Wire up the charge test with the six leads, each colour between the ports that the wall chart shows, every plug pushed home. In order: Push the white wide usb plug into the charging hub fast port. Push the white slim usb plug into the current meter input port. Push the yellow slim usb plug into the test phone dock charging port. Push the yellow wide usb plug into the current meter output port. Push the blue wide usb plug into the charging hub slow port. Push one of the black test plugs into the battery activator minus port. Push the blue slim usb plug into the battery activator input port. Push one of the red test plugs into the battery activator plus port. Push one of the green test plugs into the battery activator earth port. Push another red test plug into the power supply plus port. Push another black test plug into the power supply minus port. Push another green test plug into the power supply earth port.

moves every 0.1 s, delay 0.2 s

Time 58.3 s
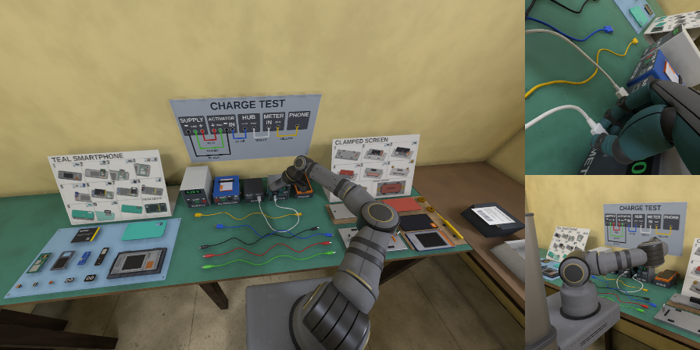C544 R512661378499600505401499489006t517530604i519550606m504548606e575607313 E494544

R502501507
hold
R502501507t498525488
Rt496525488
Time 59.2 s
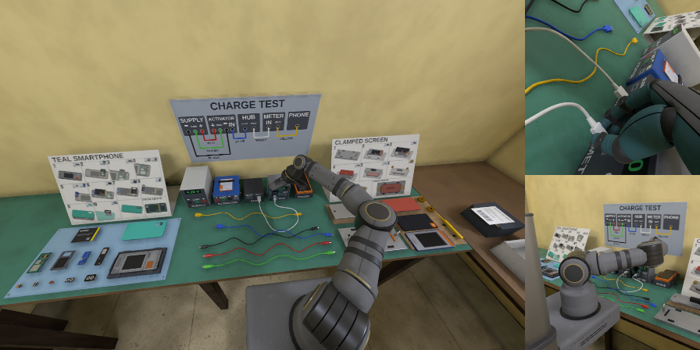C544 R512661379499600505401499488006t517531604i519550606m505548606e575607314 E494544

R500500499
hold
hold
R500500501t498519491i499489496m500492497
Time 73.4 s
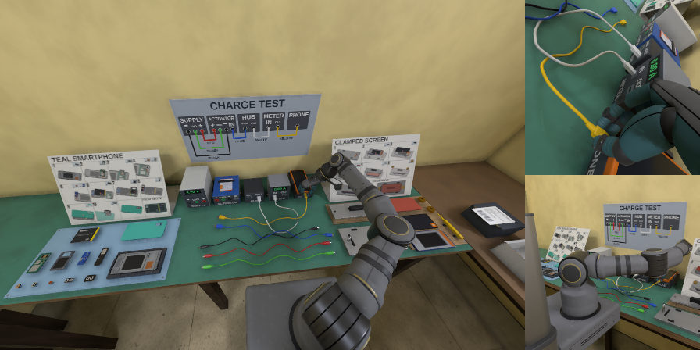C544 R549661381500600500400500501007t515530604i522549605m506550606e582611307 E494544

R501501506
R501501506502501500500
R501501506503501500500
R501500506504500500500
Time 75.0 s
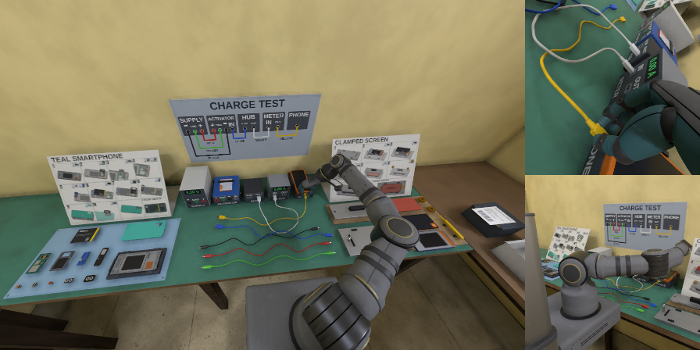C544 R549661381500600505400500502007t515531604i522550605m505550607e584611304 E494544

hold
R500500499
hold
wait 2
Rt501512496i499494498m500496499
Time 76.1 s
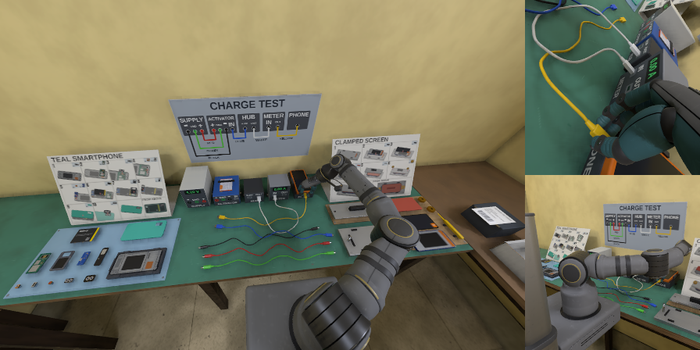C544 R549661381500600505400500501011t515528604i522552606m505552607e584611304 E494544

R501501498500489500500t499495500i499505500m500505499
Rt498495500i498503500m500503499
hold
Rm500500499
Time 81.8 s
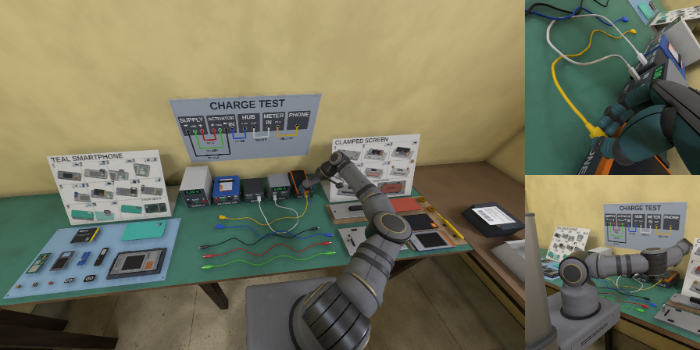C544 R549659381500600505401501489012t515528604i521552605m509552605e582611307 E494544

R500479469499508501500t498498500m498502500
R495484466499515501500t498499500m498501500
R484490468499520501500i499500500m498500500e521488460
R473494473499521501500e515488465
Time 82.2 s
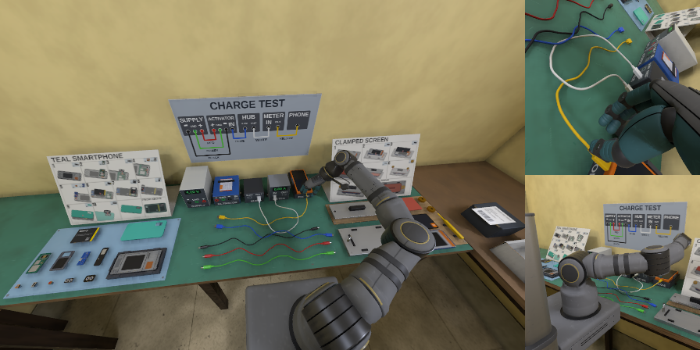C544 R549651370500600505400500498017t514525604i521554605m507554605e590605295 E494544

R465497480499521501500e508486475
R462498486499521501500e503482483
R460500489500522501500
R460500490500522501500
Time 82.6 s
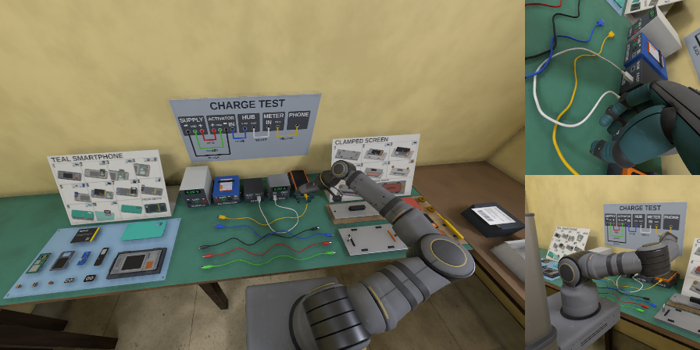C544 R538650362501600504403500526017t513525604i520554605m506554605e594600285 E494544

R459500490500521502500
R459500491500521502500
R459500493500521501500
R459500493500521501500
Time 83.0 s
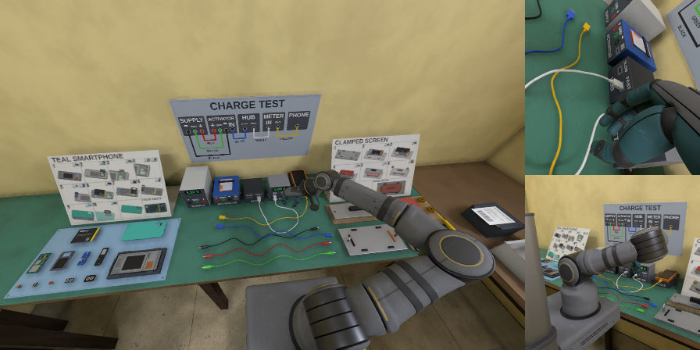C544 R522650358501600503414499552017t513525604i520554605m506554605e590587283 E494544

R459500494500521501500
R459500494499521501500e434443504
R459500495499522501500e420447500
R459501496499522501500e412457495
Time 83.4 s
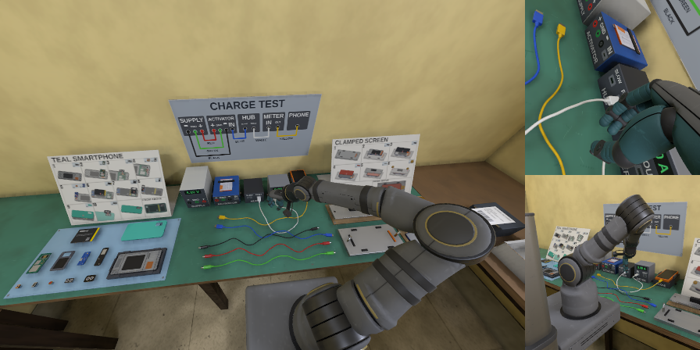C544 R505650355502600502434500575017t513525604i520554605m506554605e571566286 E494544

R460499498500521501500e416470492
R460498500501521501500e432484493
R460496502501521501500e452494500
R459496504501522501500e468502510
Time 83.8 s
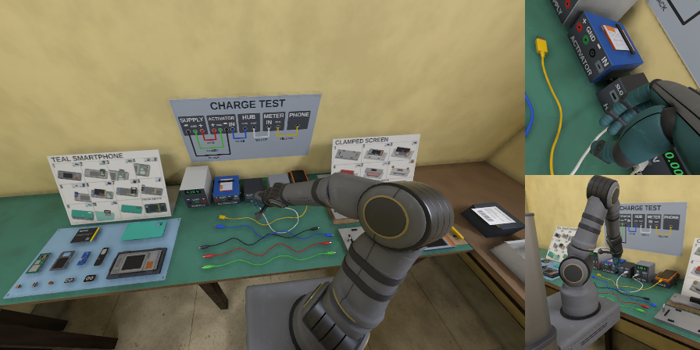C544 R492651355501600500454500589017t513525604i520554605m506554605e542553284 E494544

R459498505500522501500
R459500505500522501500
R459502505500521501500
R459505505500521500500
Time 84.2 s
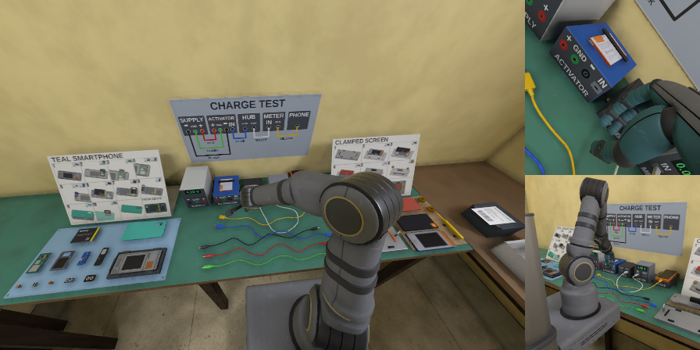C544 R477650356501600500481500598017t513525604i520554605m506554605e532555290 E494544

R461509503500521500500
R464512501500520500500
R469513499500515501500
R476513499500510501500
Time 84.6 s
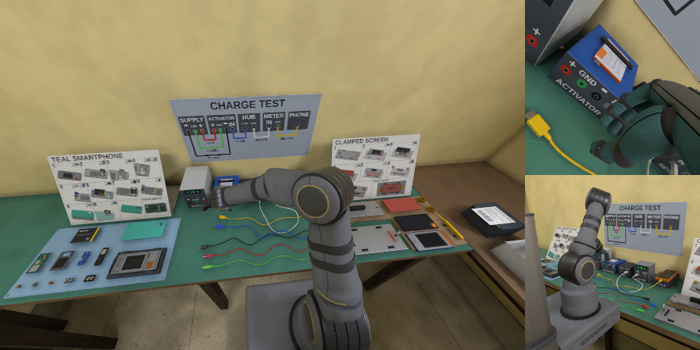C544 R462653357501600500508500600017t513525604i520554605m506554605e522564302 E494544

R486509499
R495504500500502500500
hold
R501499500
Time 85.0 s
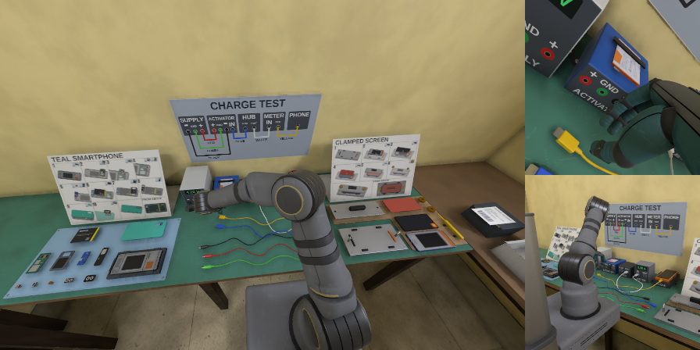C544 R455657357500600500517500599017t513525604i520554605m506554605e516569305 E494544

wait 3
R501499500
hold
hold
R500508501t499496500i500504500m500504500
R498517501
R497524501
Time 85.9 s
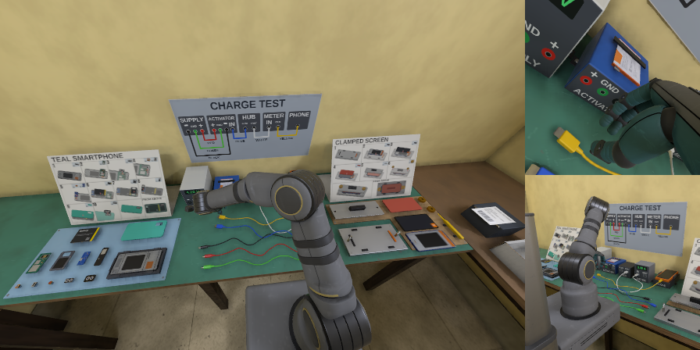C544 R455657357500600500517500599018t513524604i520555605m506555605e515569306 E494544

R497525501t500498500
R498523500e494513509
R499519500e496512508
R500514500
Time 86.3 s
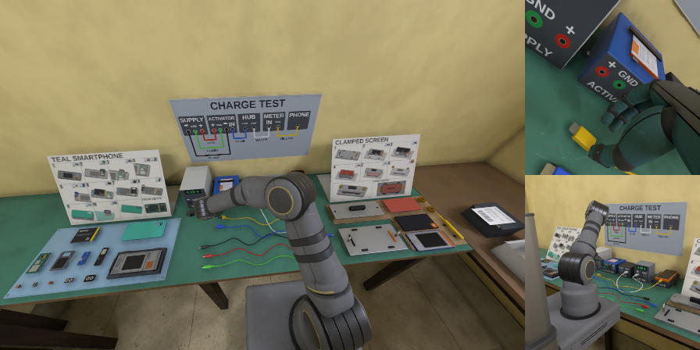C544 R454666357501600499517500599025t513521604i520558605m506558605e512574309 E494544

R500510500501499500500
hold
hold
hold
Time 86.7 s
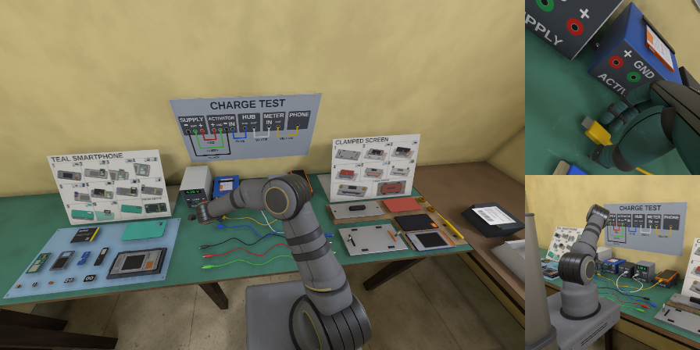C544 R454670357501600500516500599025t513521604i520558605m506558605e511576310 E494544

Rt500503500i500498500m500497500
Rt500505500i500496500m500495500
Ri500496500m500495500
Rt500505500i500495500m500495500
Rt500505500i500495500m500495500
Rt500505500i500495500m500494500
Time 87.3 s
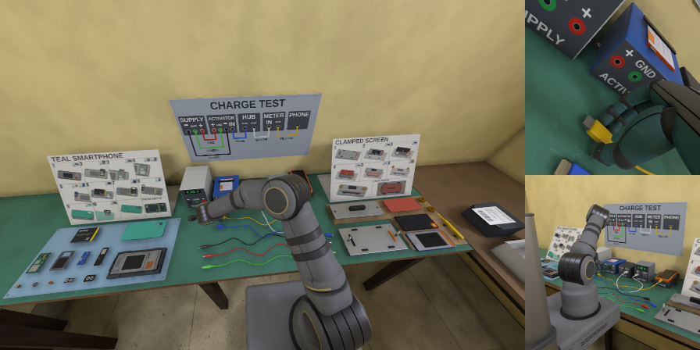C544 R454670357501600500516500599017t513524605i520554605m506554605e511576310 E494544

R501500501t500501500i500495500m500499500
Rt501511496i499496498m499495497
Rt502522492i498492497m499491495
Rt503530486i498488494m499487493
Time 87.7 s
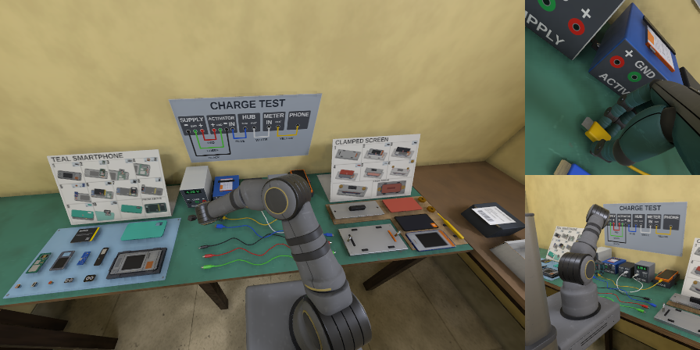C544 R454670357500600500516500599013t513525605i520550606m506551606e511576310 E494544

Rt503528488
Ri498487495m499486494
Rt503527488m498486493
hold
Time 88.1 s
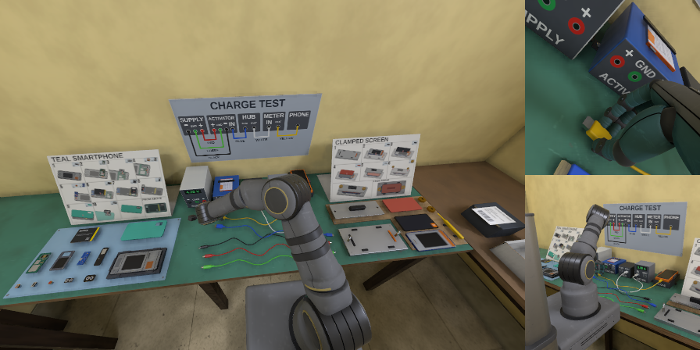C544 R454670357501600500516500599010t513528604i520550605m506550605e511576310 E494544

hold
Rt504527488
hold
hold
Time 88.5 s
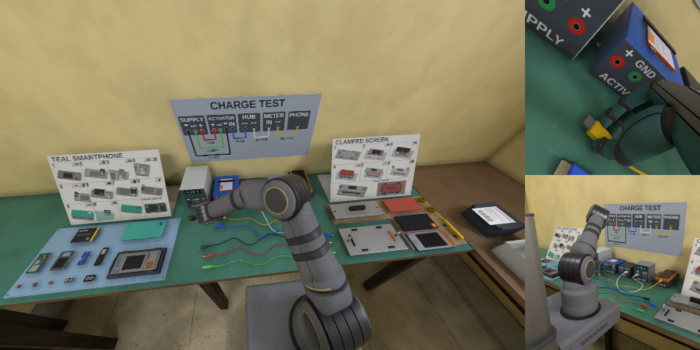C544 R454670357501600500516500599010t513528604i519551605m504550605e511576310 E494544

hold
Rt502527488
Rm501487494
hold
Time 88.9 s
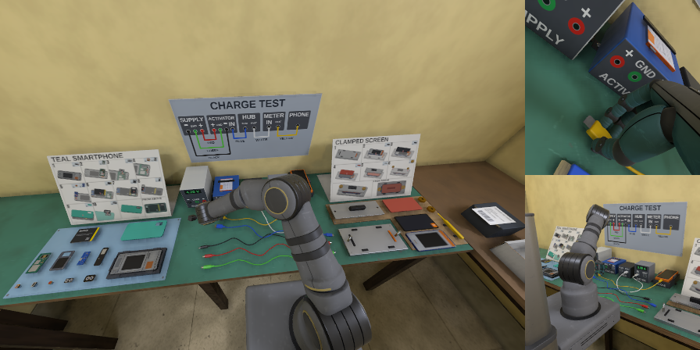C544 R454670357501600500516500599010t514528604i519551605m504550605e511576310 E494544

hold
hold
R501492499
R501484498
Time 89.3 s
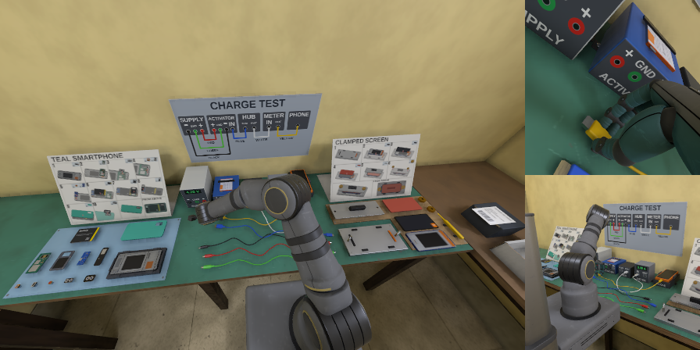C544 R454670357501600500516500599010t513527604i520550605m508550605e511576310 E494544

R502474497500503500500
R504467496500506500500
R513461495499510500500
R523460494499513500500
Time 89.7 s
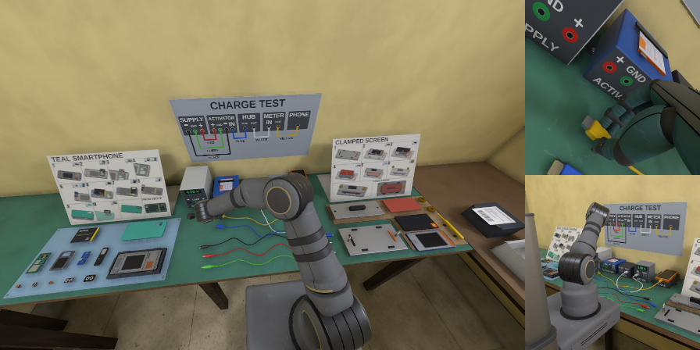C544 R454664356500600500518499598010t513527604i520550605m508550605e513572307 E494544

R538469494500515500500
R550481494500516500500e524477481
R558491496500517500500
R561496498500517500500
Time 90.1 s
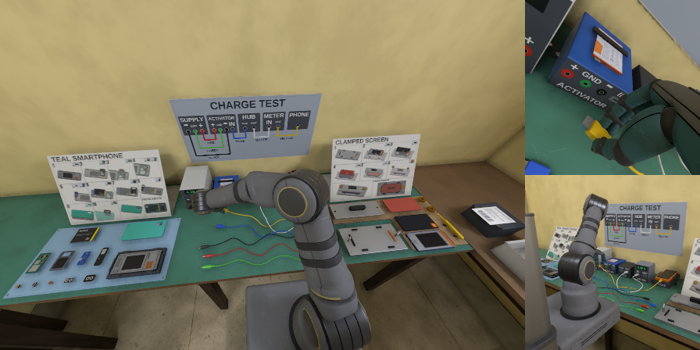C544 R463651354500600500534500594010t513527604i520550605m508550605e520563300 E494544

R561499501499517500500
R561499503499518499500
R561500505499518499500
R560500505500517499500
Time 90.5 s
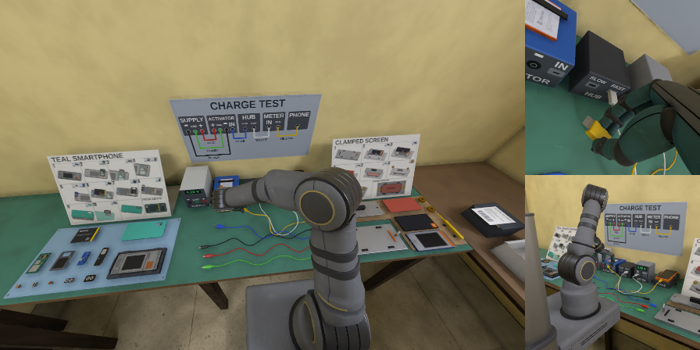C544 R485650354499600500554500584010t513527604i520550605m508550605e527557293 E494544

R560501505500517500500
R558502504500516500500
R552506507500515500500
R544510510500514499500
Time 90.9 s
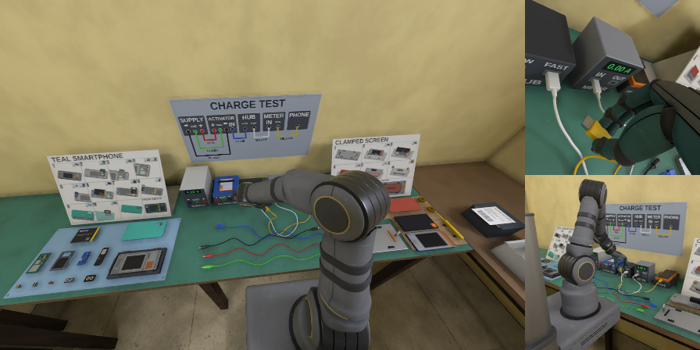C544 R508650355500600500571500570010t513527604i520550605m508550605e531554287 E494544

R534514513500512499500
R524514514500509499500e509509519
R514510509
R506504505500502500500
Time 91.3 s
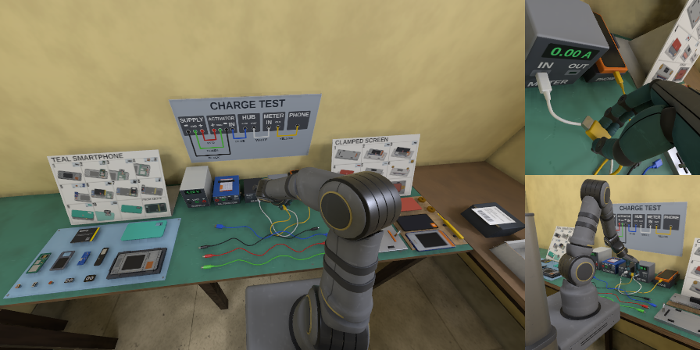C544 R523654359500600500582500557010t513527604i520550605m508550605e534556292 E494544

hold
hold
hold
hold
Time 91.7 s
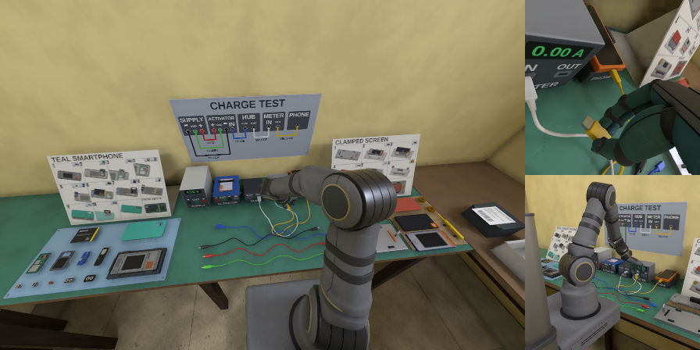C544 R525656361500600500584500555010t513527604i520550605m508550605e535557294 E494544

hold
R500500500
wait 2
R500503506500507500500
R500506512500514500500
R500508516500518500500
R500508516500519500500
R500507516500519500500
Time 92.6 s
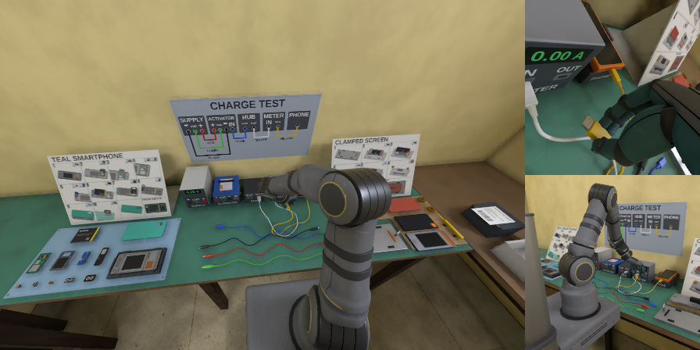C544 R525657363500600500589500545010t513527604i520550605m508550605e535560299 E494544

R500507516500519500500
R500506517500518500500
R499505517501515500500
R499503515501509500500
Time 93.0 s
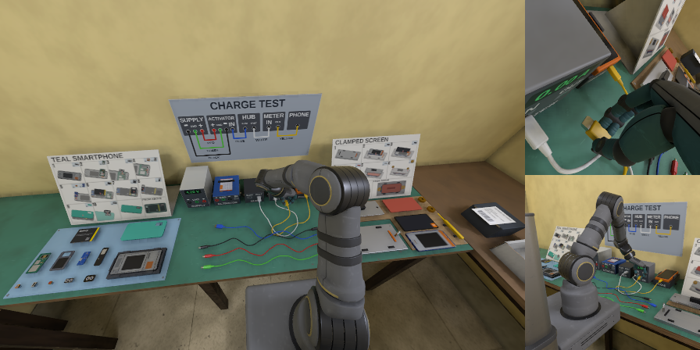C544 R525660369500600499598500522010t513527604i520550605m508550605e533568308 E494544

R499502512
R500501509
R500500507500500500500
R500499504
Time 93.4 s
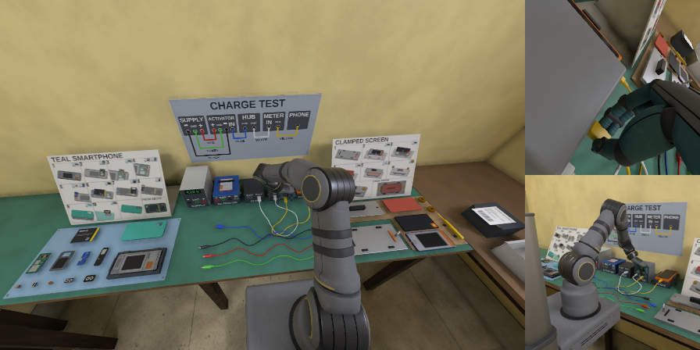C544 R525661375500600500599500511010t513527604i520550605m508550605e532572312 E494544

R500498502
R501499501
R502501501
R500501501
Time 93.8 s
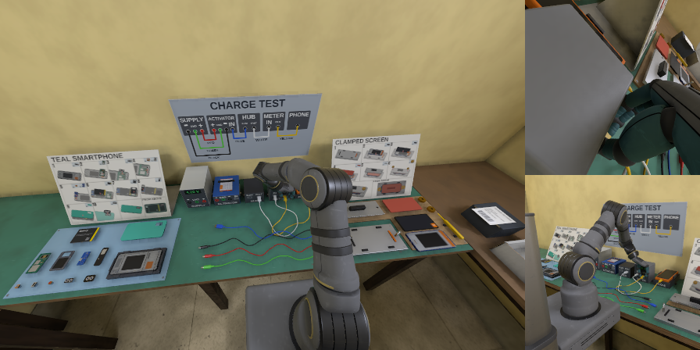C544 R524661376500600500599500511010t513527604i520550605m508550605e532573313 E494544

R499499501
R499499501
R500500501
R500501502
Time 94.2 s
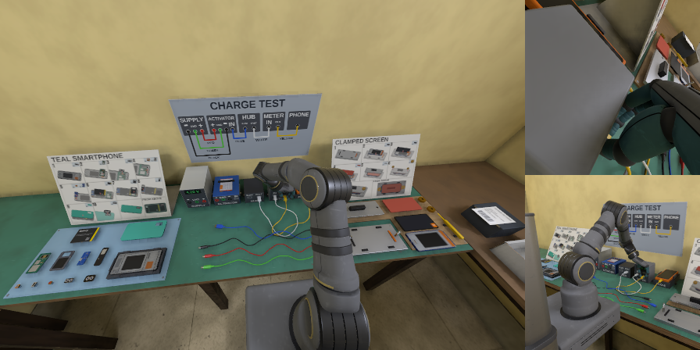C544 R524661376500600500599500511010t513527604i520550605m508550605e532573313 E494544

R500500503
R500499503
hold
hold
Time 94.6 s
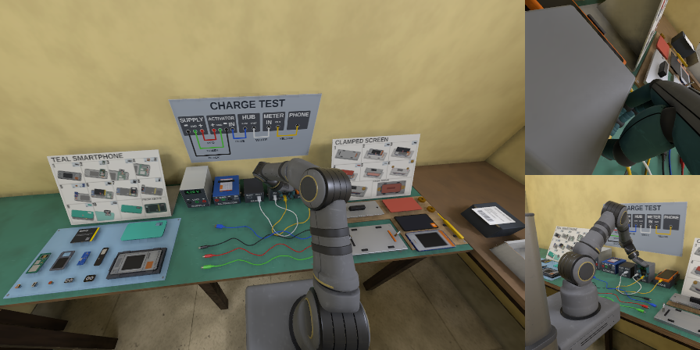C544 R524661377500600500599500511010t512528604i519550605m508550606e531573313 E494544

R499500502
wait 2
R498500504
R497500507
R497500508t506527488
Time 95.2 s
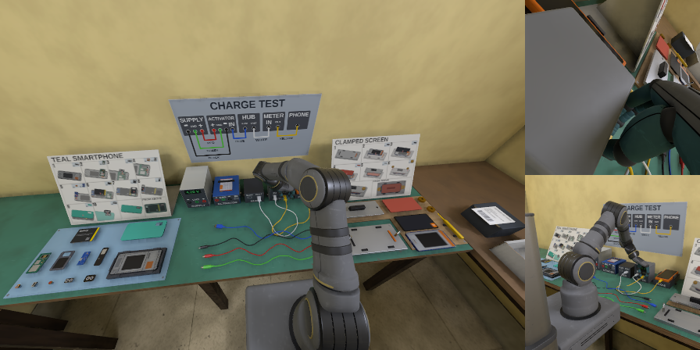C544 R524661377500600500599500511010t512528604i519550605m508550606e531573314 E494544

R496500509t508526488
R497500508t509526489
R497500507t509526489
R498500506502500501500i499488496
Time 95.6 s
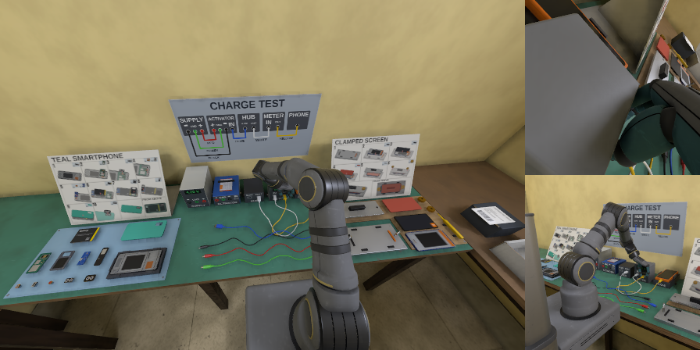C544 R524661379500600500599500510010t512528604i519551605m508551606e531575315 E494544

R498500506504500501500t508525489
R498500506505499501500
R498500506504499501500e503499499
R498500506503499501500
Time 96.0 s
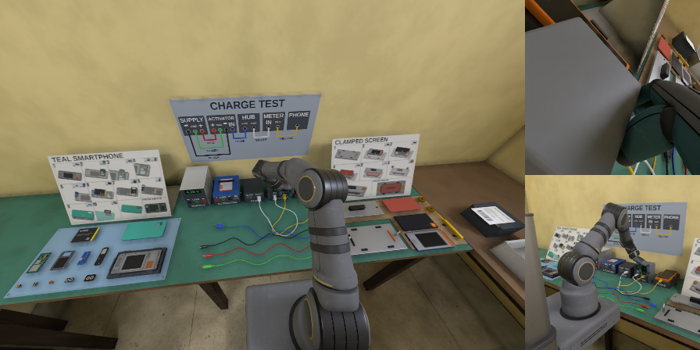C544 R524661380500600503600500510010t512528604i520551606m508551606e531574315 E494544

R499500505
R499500503
R499500500
R500500499
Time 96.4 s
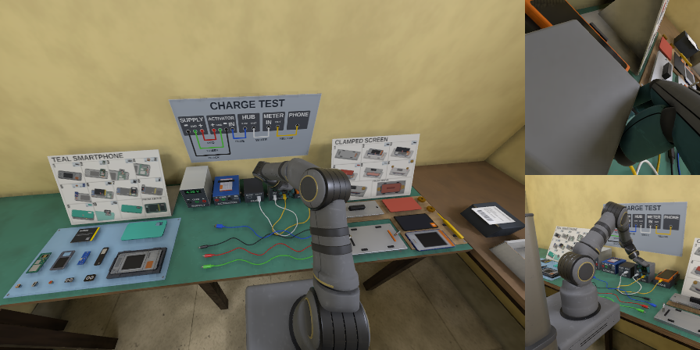C544 R524661380499600506599500510010t513528604i520551606m508551606e532573314 E494544

R501500498500500500500
R501500498
hold
Rt503525489
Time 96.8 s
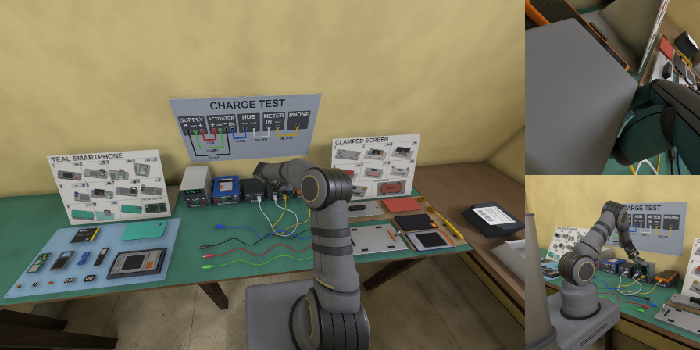C544 R524661378499600506599500511010t515528604i521551606m508551606e532572313 E494544

hold
Rt501526488i498489496
Rt501520492i498492497m497489495
Rt500507498i499497499m499496499
R500499500t501499500i500501500m500501500
Rt501499500i500501500
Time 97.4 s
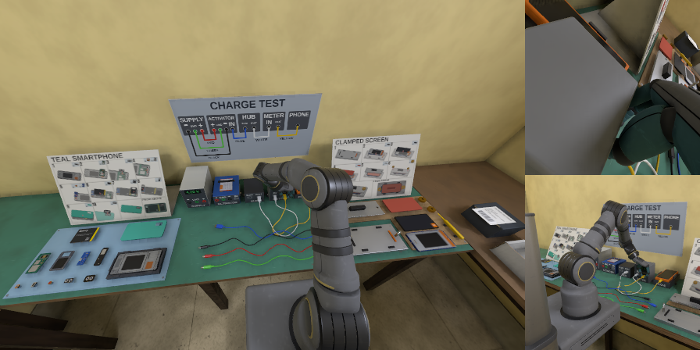C544 R524661378499600506599500511011t514528604i521552606m508551606e532572312 E494544

R500497498t501498500i500502500m500502499
R501491496t500498500i500502500
R502485492t500495500i500505500m500506500
R503479483500499500500t499497500i500503500m498504500
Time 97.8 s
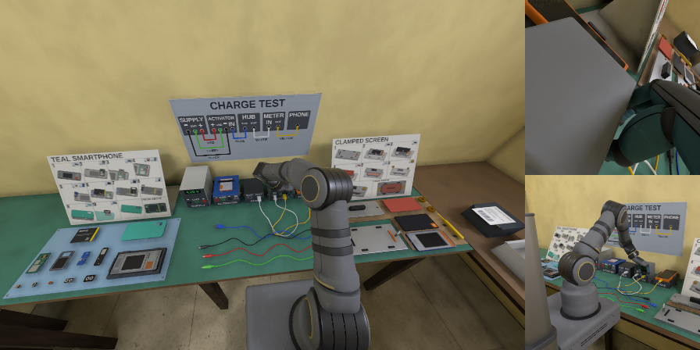C544 R524660378499600506599500511016t515525605i521554606m509553606e532572312 E494544

R502477474500497500500t499498500i499501500
R497479467499490500500t499500500m498500500
R490485465499484499500t499500500m498499500
R479491469499479499500t499500500
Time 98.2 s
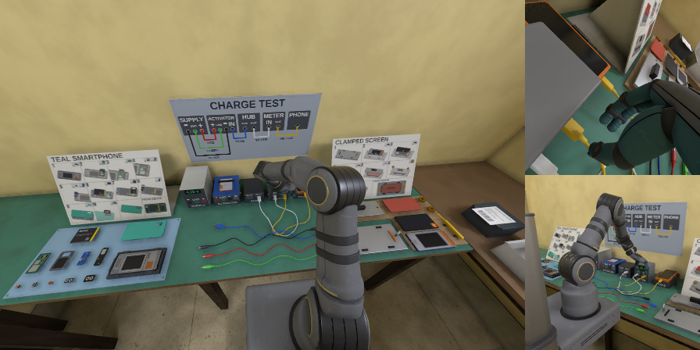C544 R524652369499600506599500516022t514522605i520556606m507557606e533563303 E494544

R469495475499478499500
R461497481498478499500
R458499485498478499500e494496493
R457500488499478499500e495498497
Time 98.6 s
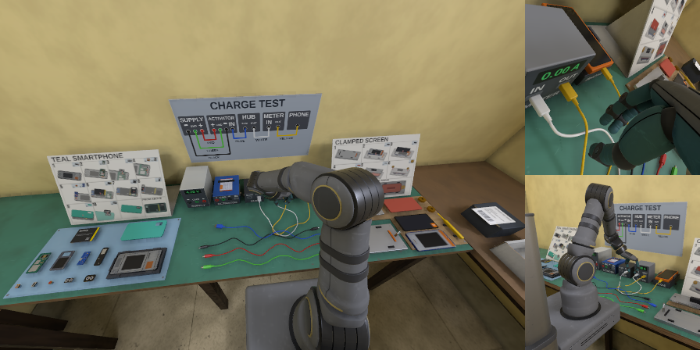C544 R514650359499600505591499542022t513522605i520556606m505556606e531557293 E494544

R458500489499478500500
R457500489499478500500
R458499489499478500500
R457500490499478500500
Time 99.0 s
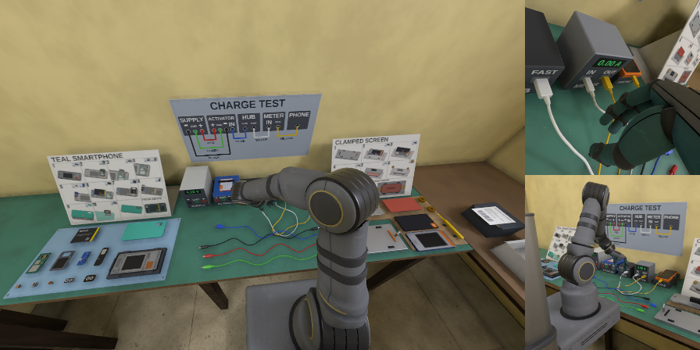C544 R498650354499600503575499566022t513522605i520556606m505556606e528557292 E494544

R457500490499478500500
R457500491499478499500
R457500491499478499500
R457502491499478500500
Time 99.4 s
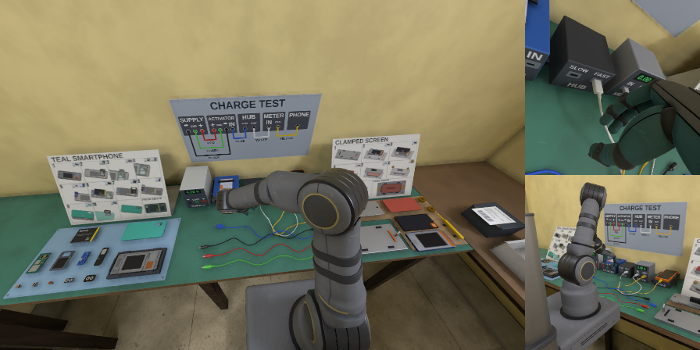C544 R481650350499600502553499585022t513522605i520556606m505556606e525557293 E494544

R457505491499477500500e492508511
R459508493499478500500
R462512494499479500500
R468513496500484500500
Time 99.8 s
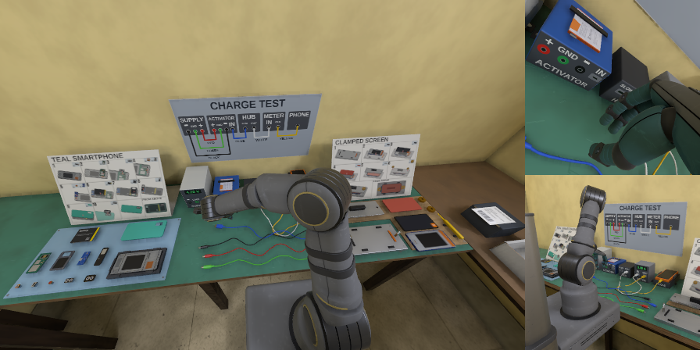C544 R465652347500600500526500596022t513522605i520556606m505556606e521560297 E494544

R475513497500490500500
R486508499
R495504499500498501500
R500500500
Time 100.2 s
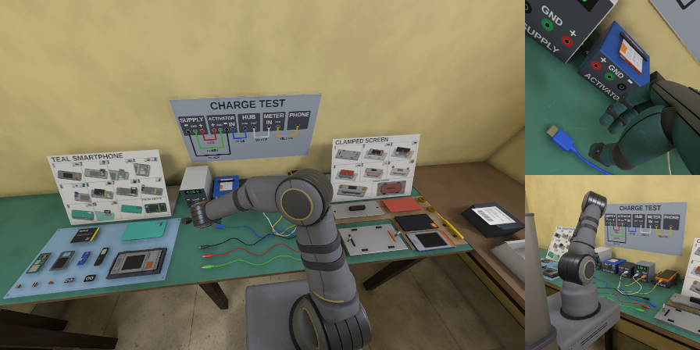C544 R455656346501600500511500599022t513522605i520556606m505556606e517565301 E494544

hold
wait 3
R502499500
hold
hold
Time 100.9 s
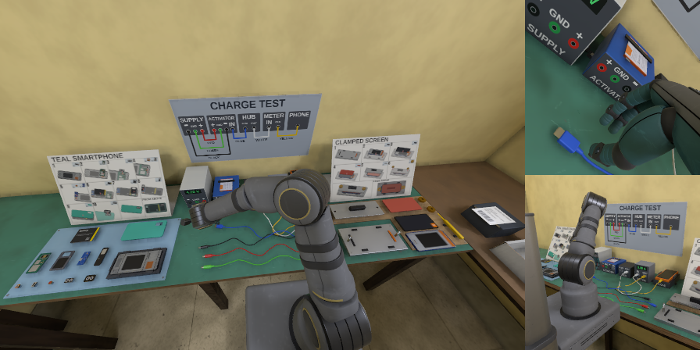C544 R454656346500600500510500599022t513522605i520556606m505556606e517565301 E494544

hold
R499508501t500498500i500502500m500502500
R497517501
R496525501
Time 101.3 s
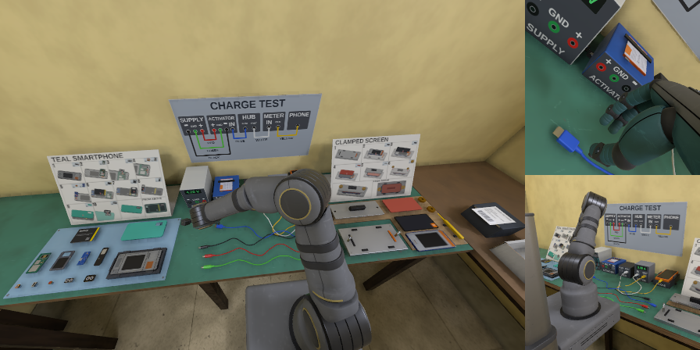C544 R455657346500600500510500599022t513522605i520556606m505557606e516565301 E494544

R496526501
R498523501
R499519500
R500514500
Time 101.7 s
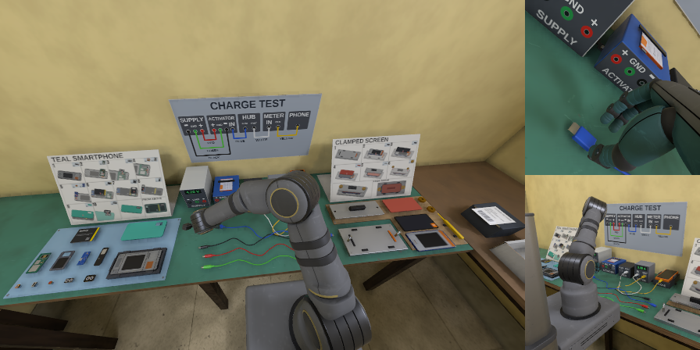C544 R453666346500600500510500599025t513520605i520558606m505558606e512570305 E494544

R500510500
hold
hold
hold
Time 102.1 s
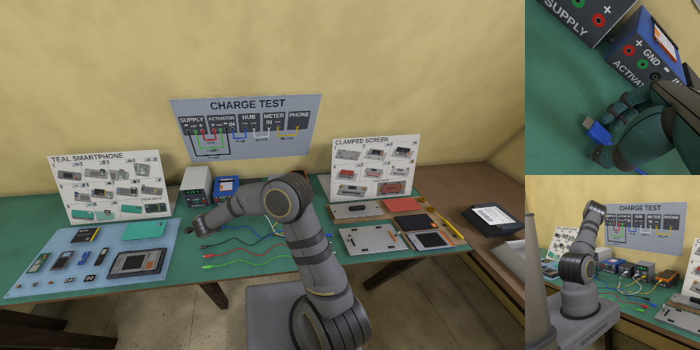C544 R453670346500600500510500599025t513520605i520558606m505558606e511572306 E494544

Rt500506500i500493500m500494500
hold
Rt500506500i500493500m500494500
Rt500505500i500492499m500494500
Rt500501500i500492500m500494500
